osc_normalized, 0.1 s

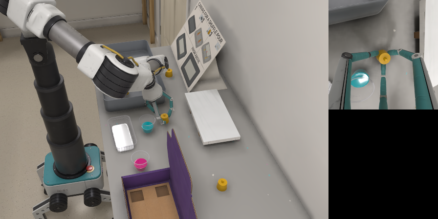R 463 -177 19, 31 1 -95, 71 -67 22, 29, tips 0 -20 198, 18 10 199, -19 11 199. Base. Camera 261 -1229 1044, 14 73 -67, 98 -19 0

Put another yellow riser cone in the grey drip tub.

[-0.010, 0.011, 0.098, 0.000, 0.000, 0.000, 0.83, 0.000, 0.000, 0.000, 0.000, 0.000, 0.000, 0.000, 0.000, 0.000, 0.000, 0.000, 0.000]
